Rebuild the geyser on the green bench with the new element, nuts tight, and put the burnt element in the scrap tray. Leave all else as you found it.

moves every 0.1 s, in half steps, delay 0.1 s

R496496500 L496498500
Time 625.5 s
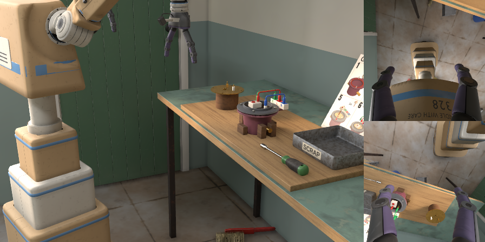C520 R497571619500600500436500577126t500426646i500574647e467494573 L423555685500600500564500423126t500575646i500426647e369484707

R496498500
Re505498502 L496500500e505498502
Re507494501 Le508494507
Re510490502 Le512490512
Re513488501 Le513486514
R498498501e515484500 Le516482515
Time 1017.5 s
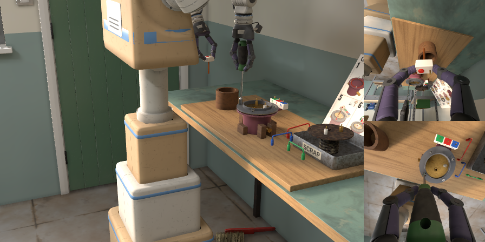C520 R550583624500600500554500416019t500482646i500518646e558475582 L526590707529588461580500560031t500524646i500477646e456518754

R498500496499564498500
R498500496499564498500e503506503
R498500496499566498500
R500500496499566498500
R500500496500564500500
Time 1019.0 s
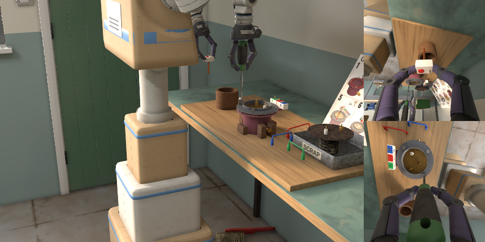C520 R550583624499600500410499457019t500482646i500518646e564483579 L526590707529588461580500560031t500524646i500477646e456518754

R498500496499566498500
R498500496497564499500
R498500496498564501500
R500500496500566500500
R499500494499566498500
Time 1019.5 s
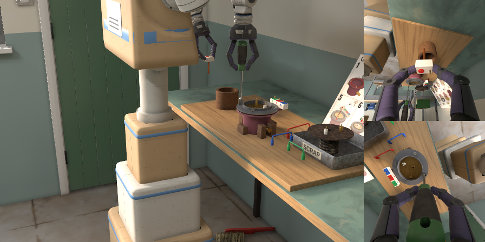C520 R550583625500600500401500512019t500482646i500518646e565485579 L526590707529588461580500560031t500524646i500477646e456518754

R498500495499566498500
R498500496500564500500
R498500496500564500500e500506504
R498500496498566501500
R498500496497566499500
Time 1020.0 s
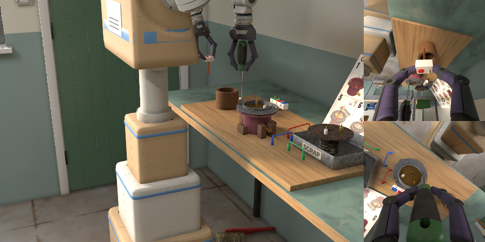C520 R550583624500600501423499563019t500482646i500518646e566487578 L526590707529588461580500560031t500524646i500477646e456518754

R498500496499564498500
R498500495500564500500
R499500494500566500500
R498500496500566500500
R498500496498566501500
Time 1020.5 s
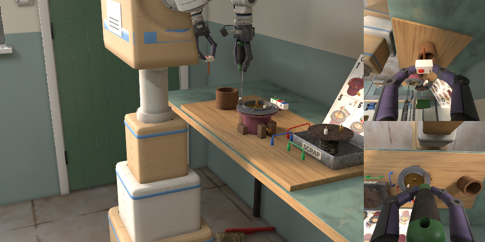C520 R551583624500600500469500595019t500482646i500518646e567490578 L526590707529588461580500560031t500524646i500477646e456518754

R498500496498562501500e502506504
R498500495500548500500
R498498496500488500500
hold
hold
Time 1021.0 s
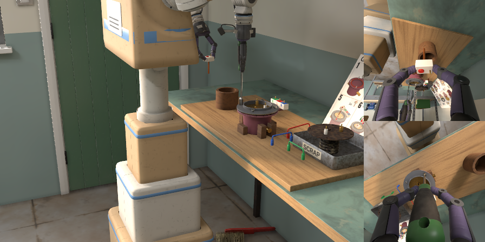C520 R551583624500600500504500600019t500482646i500518646e568491578 L526590707529588461580500560031t500524646i500477646e456517754

hold
hold
R498500496500514500500
R498504496500528500500
R498504496500536500500
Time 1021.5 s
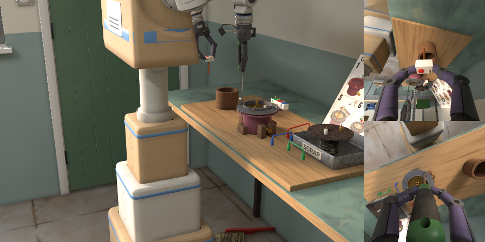C520 R551583624500600500503500600019t500482646i500518646e568491578 L526590707529588461580500560031t500524646i500477646e456517754

R498504496500534500500
R498504496500522500500
R498502496500510500500
hold
hold
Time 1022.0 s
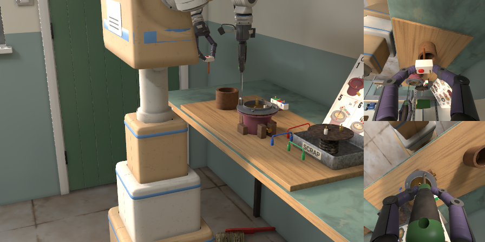C520 R551583624500600500521500598019t500482646i500518646e568492578 L526590707529588461580500560031t500524646i500477646e456517754

R498500496500470500500
R498498496500444500500
R498498496500454500500
hold
R498500496500496500500
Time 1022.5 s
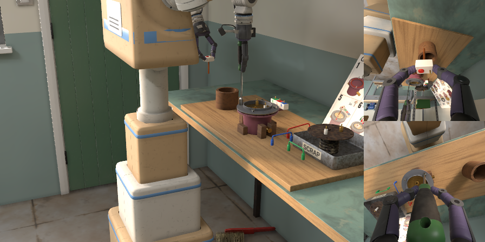C520 R551583624500600500494500600019t500482646i500518646e568491578 L526590707529588461580500560031t500524646i500477646e456517754

hold
hold
R498498496500508500500
R498498496500514500500
R498500496500512500500
hold
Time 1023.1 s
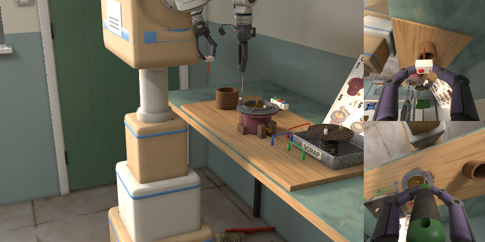C520 R551583624500600500498500600019t500482646i500518646e568491578 L526590707529588461580500560031t500524646i500477646e456517754

hold
R497504497t500523489i500467483
R497510497t500518493i500474489
Rt500515495i500479492
Rt500512496i500482494
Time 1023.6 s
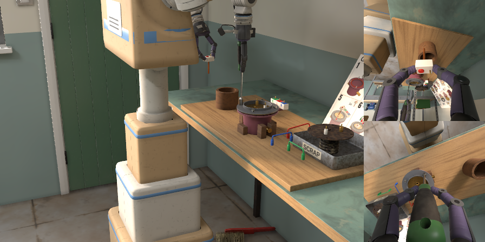C520 R550583624500600500500500600019t500482646i500518646e568492578 L526590707529588461580500560031t500524646i500477646e456517754

Rt500510496i500485495
Rt500509497i500487496
Ri500488496
Rt500512496i500483494
R498502496t500520491i500472487
R498496496t500526487i500463480
R498484496
R500472496500498500500
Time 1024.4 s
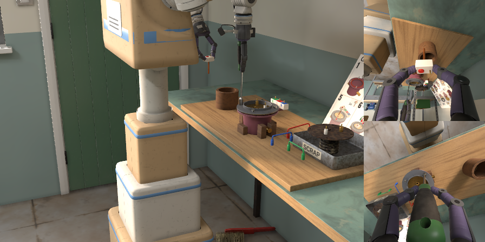C520 R551583624500600500500500600019t500482646i500519646e568492578 L526590707529588461580500560031t500524646i500477646e456517754

R504462494500490500500e492470488
R507462492500472500500e490462487
R513472490500438500500e491466484
R517484488500410500500e494476487
R521494484501394502500e498484486
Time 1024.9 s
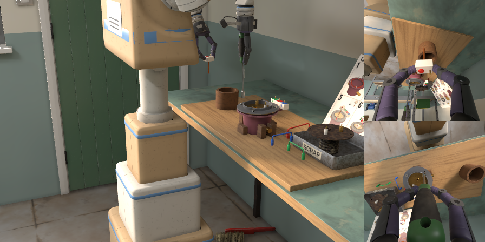C520 R552575624500600500479500598019t500482646i500518646e566484576 L526590707529588461580500560031t500524646i500477646e456517754

R526496484500390500500e498484486
R525498482500390500500e499488487
R524496485500390500500e497488488
R524496485500390500500e495486489
R524498485500388500500e496486491
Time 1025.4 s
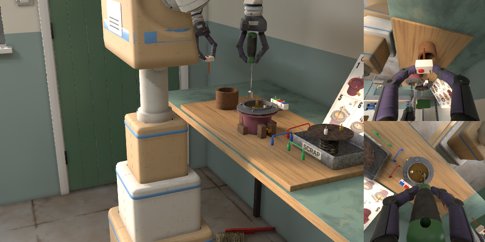C520 R559575620499600500408499540019t500482646i500518646e566481571 L526590707529588461580500560031t500524646i500477646e456517754

R523496483500388500500e496486491
R525496482500388500500e494486492
R525498482502388499500e492486493
R524498485502392499500
R524496485500390500500
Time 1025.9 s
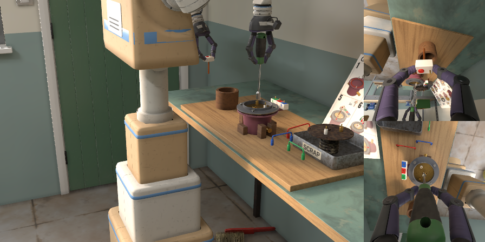C520 R565575617499600499416499446019t500482646i500518646e564477569 L526590707529588461580500560031t500524646i500477646e456518754

R523496483500390500500
R523496483500390500500
R524498485502392499500e505502491
R524498485502392499500e508508490
R521498484500400500500e512514488
